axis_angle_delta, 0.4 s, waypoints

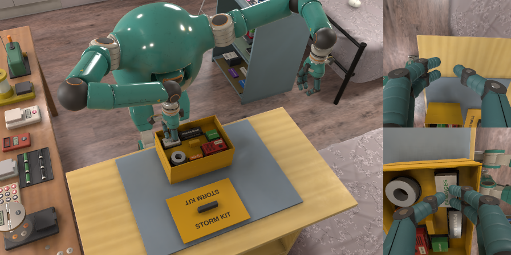R 379 -83 828, -1 0 -100, -100 0 1, 4, tips 0 -11 144, 12 10 146, -12 11 146. L 416 455 927, 0 1 -100, 100 0 0, 19, tips 0 19 145, 12 -18 146, -12 -17 147. Base. Camera 1184 -361 1893, -59 26 -76, 37 93 3

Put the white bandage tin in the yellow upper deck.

right position: -0.1 0.1 -1.5; rotation: 0.68 -0.61 0.42 0.1; gripper: 0.9; thumb: 0.0 -0.3 0.1; index: 0.0 0.2 0.1; middle: 0.0 0.2 0.1
left position: 0.0 0.0 0.0; rotation: 0.76 -0.65 -0.10 0.1; gripper: 2.0; thumb: 0.0 0.0 0.0; index: 0.0 0.0 0.0; middle: 0.0 0.0 0.0
